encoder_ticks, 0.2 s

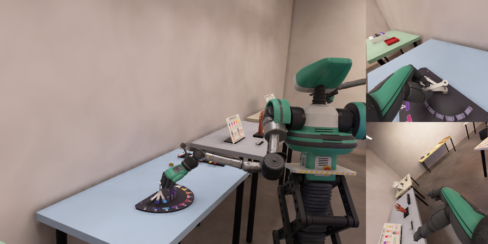R joints 10 137 33 141 -112 66 5, 478 -175 474, 85 40 -34, 38 -92 -12, 96, tips 15 -12 123, 21 106 124, 4 106 125, -13 107 122, -28 104 102. L joints -44 4 85 103 32 -55 66, -96 738 76, 32 29 -90, 59 -81 -5, 0, tips 15 -37 125, 16 -59 126, 7 -44 70, -10 -41 62, -21 -39 56. Torso joints 221. Base. Camera -1498 676 677, 98 0 -20, 0 -100 4
2163,3603,2423,3654,773,2795,2108,96,15,-12,123,21,106,124,4,106,125,-13,107,122,-28,104,102,1544,2088,3019,3224,2414,1427,2803,0,15,-37,125,16,-59,126,7,-44,70,-10,-41,62,-21,-39,56,221,0,0,2048

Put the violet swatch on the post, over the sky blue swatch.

2163,3603,2423,3654,773,2795,2108,96,15,-12,123,21,106,124,4,106,125,-13,107,122,-28,104,102,1549,2090,3015,3215,2409,1435,2801,0,15,-41,124,16,-55,124,7,-44,70,-10,-41,62,-21,-39,57,221,0,0,2048
